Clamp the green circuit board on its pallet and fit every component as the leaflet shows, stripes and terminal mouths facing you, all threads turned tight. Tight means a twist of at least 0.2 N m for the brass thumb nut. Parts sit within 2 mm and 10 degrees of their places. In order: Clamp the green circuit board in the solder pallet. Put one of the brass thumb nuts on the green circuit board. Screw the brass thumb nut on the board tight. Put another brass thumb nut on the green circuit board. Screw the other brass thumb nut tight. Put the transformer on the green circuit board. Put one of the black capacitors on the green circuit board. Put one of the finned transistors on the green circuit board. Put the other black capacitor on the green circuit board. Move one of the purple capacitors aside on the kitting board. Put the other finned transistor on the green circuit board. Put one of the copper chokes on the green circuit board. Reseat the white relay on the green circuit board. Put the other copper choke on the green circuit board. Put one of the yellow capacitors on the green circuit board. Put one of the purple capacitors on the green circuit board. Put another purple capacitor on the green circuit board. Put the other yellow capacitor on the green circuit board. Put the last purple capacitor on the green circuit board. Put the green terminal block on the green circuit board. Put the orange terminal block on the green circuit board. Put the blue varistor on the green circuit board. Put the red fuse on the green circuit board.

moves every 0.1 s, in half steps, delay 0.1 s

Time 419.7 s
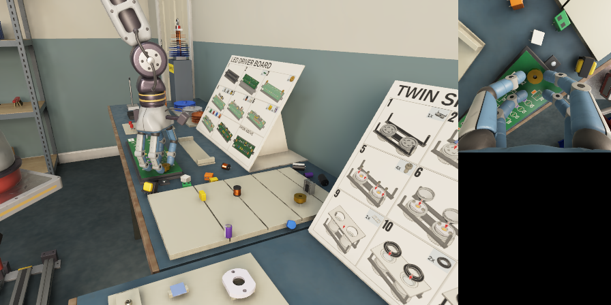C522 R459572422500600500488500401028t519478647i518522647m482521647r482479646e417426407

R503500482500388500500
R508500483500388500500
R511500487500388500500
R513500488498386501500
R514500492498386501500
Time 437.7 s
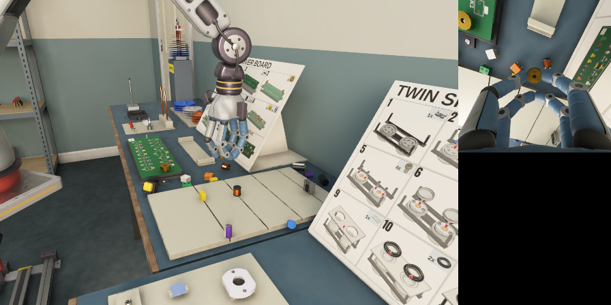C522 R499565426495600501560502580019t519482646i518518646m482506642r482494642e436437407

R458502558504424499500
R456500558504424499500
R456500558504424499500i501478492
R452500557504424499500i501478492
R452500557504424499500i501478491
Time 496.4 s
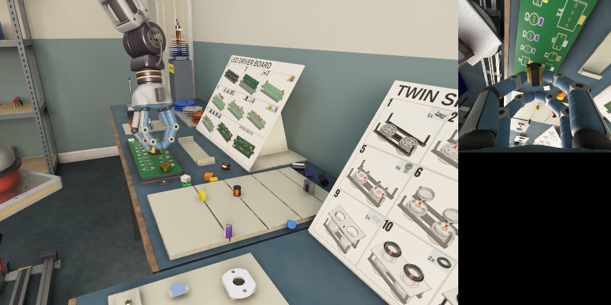C522 R458561431510596474582507556021t518483647i518519646m482506642r482494642e407423415

R488506582512534490500i500482493r500504498
R493514569507522496500
R495522549504512499500i500482494m500497499
R497528528
R499522511
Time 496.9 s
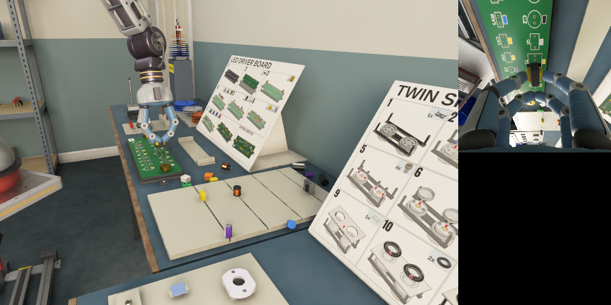C522 R455565447510597478592500540021t518483647i518519647m482507642r482494642e409427424

R501512502
Rt500512496r500503499
Ri500483494
Rm500497499
Rt500511495i500484494m500498499r500502499
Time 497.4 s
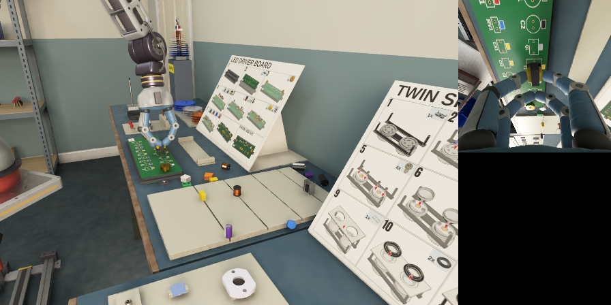C522 R455566447510597478591500540021t518483647i518519647m482507643r482494643e410427425

Rt500510496i500485495m500499500r500501500
Ri500486495m500499500
Rt500511496i500485494
Rm500498499r500502499
Ri500485495
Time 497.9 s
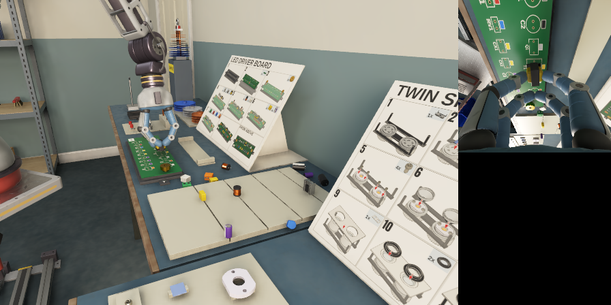C522 R455566447510597478591500540021t518482647i518519646m482507643r482493643e410427425

R500502500500502500500
R500506500
R500508500500502500500
R499506498500502500500
R499504498
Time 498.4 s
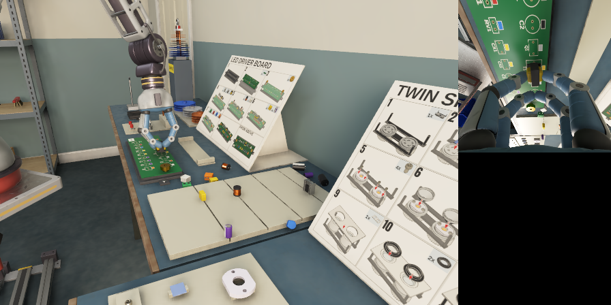C522 R455568447510597478592500539021t518482647i518519647m482507643r482493643e411428425

R500504500
R500506500
R500506500
R500500500
hold
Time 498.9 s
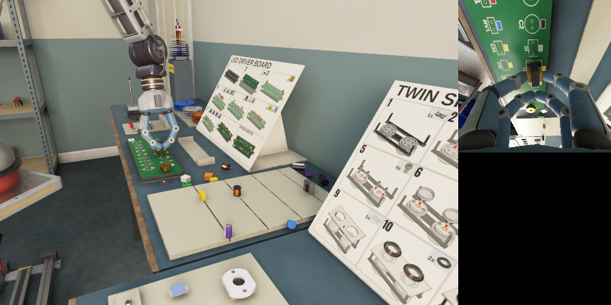C522 R455568447509597478592500539021t518483647i518520647m482507643r482493643e411428426

R500500500
hold
hold
hold
Ri500484495m500497499r500503499
R500498500
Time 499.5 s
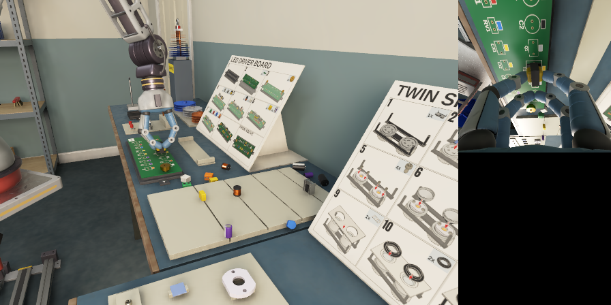C522 R455568447510597478592500539021t518483647i518520647m482507643r482493643e411428426

R500496500499500498500
R498498501502500493500
R498500501504500491500
R498502499m500499499r500501499
R500504500
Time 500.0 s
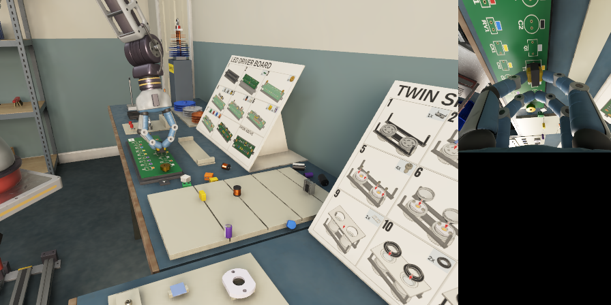C522 R455568447514597479592495539021t518483647i518520647m482507643r482493643e409427425

hold
R498502501i500484494m500498499r500502499
R498500499t500512495i500482493m500496498r500504498
R498500499i500481493
R498500499t500513495m500495498r500505498
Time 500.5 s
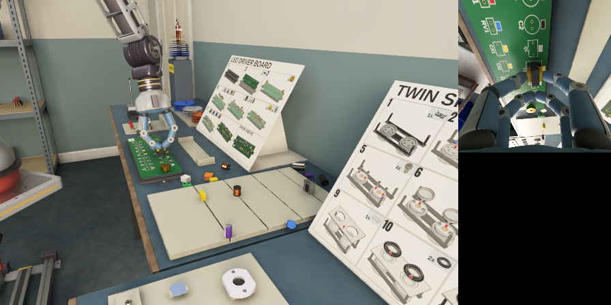C522 R455568447514597479592495539021t518483647i518519647m482507642r482494642e410427425

Ri500480492m500495498r500506498
hold
R498502499i500481493r500505498
R500504500m500496498r500504498
R500504500
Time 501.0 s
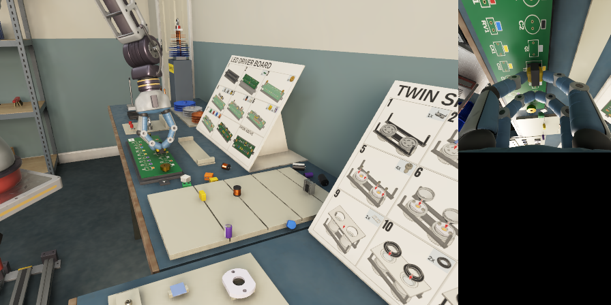C522 R455569447514597479592495539020t518483647i518519647m482507642r482494642e410427426

R500506500t500512496i500482494m500497499r500503499
R500506500i500483494
Rt500511496
R500500500i500484494m500498499r500502499
Ri500485495r500501499
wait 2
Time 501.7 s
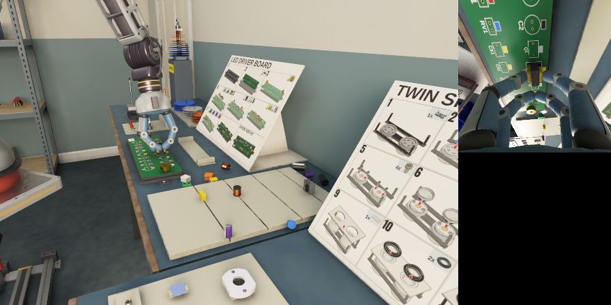C522 R455569447514597479592495539021t518483647i518519647m482507643r482494643e410428426

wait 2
Rt500509497i500487496
Rt500504499i500494499m500499500r500501500
Rt500499500i500500501m500501500r500499500
Ri500501500
Rm500501500r500499500
Rt500499500i500501499m500501500r500499500
Rt500498499i500502499m500503500r500497500
Rt500494499i500506499m500509501r500491501
Rt500492500i500508500m500515503r500485503
Rt500491500i500510500m500517503r500482503
Ri500506500m500514502
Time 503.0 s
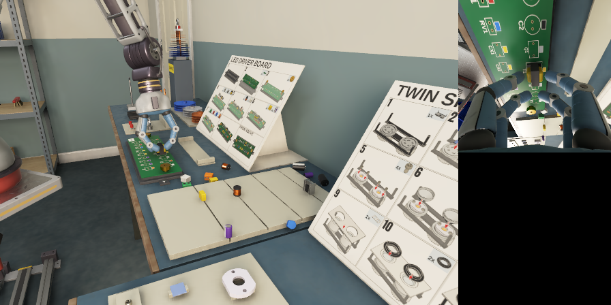C522 R455569447514597479592495539038t518474647i518528646m482519645r482481645e410428426

Ri500502500m500509501r500492501
Rr500496501
Rm500502501
R500498500i500499500
R501480498504504499500r500499500
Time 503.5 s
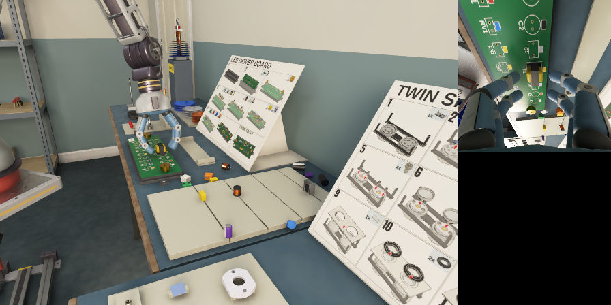C522 R455569447514597479592495539046t518469647i518531646m482530647r482470647e410428426

R506456492505510496500
R521452477509530495500
R540466464511554495500
R550484457513570496500
R553496458512576499500
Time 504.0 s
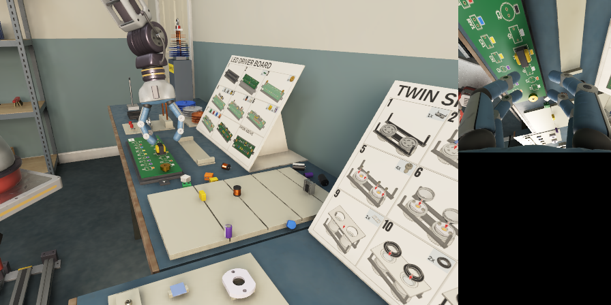C522 R462561441511598483599489504045t518469647i518531646m482530647r482470647e408424417

R551500459513578501500
R550502463513576501500
R546500466513576501500
R545502468511576501500
R545502468511576501500
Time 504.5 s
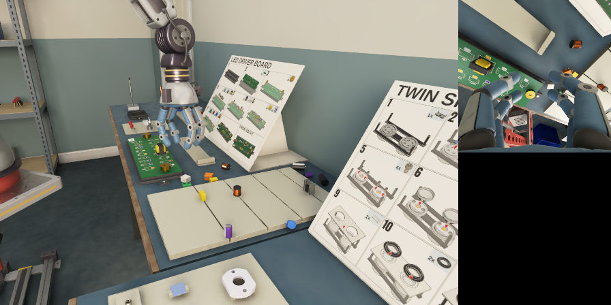C522 R475561431500600491577494437045t518469647i518531646m482530647r482469647e418427411

R546502470511576503500
R546500472514576504500
R547500474514576504500
R547500474514576504500
R547500476514576506500
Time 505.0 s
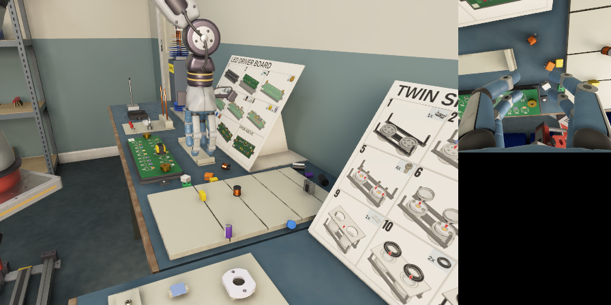C522 R487561425494600505517506402045t518469647i518531646m482530647r482469647e427431405

R549498474515576508500
R553498473515576510500
R554498472515576510500
R554498472518574512500
R556498470520574511500
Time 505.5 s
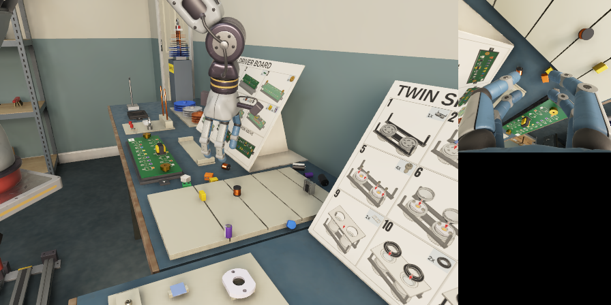C522 R501560418494597523449517416045t518469647i518531646m482530647r482469647e435435396

R560498468520574513500
R563496465521574515500
R564498463521572517500
R567498458523572516500
R571498457525572516500
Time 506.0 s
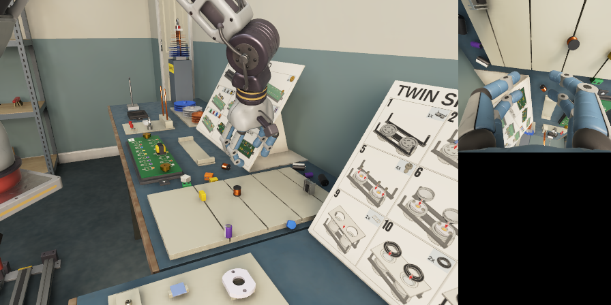C522 R518560410503590543406517471045t518469647i518531646m482530647r482469647e443442386

R579498455528570517500
R588498458530568517500
R602498479531560514500
R611498510530548510500
R593502555518530505500
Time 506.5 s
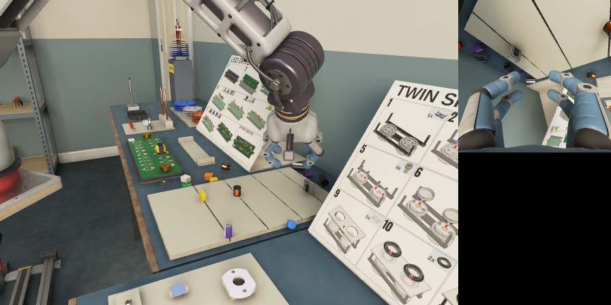C522 R544559404520578559405502530045t518469647i518531646m482530647r482469647e455455378

R561500591507512502500
R527500611502502499500
R502502608
R490512590
R491528569
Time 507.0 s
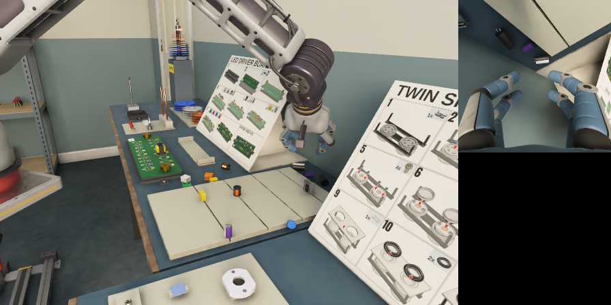C522 R551560429522577560406500535045t518469647i518531646m482530647r482469647e458459390

R493540541
R497540520
R499528504
hold
hold
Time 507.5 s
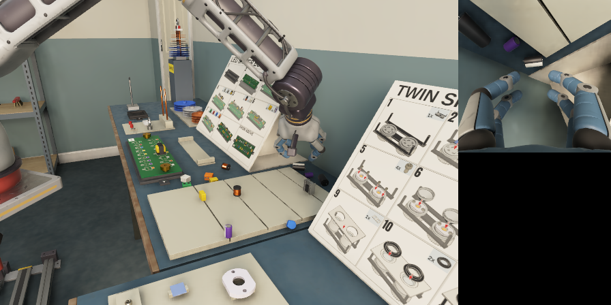C522 R550568435522577560406500535045t518469647i518531646m482530647r482469647e460462393

R499500498
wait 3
R499504496509504495500
R500510494520506490500
R499514490522508490500
R500518492521508492500
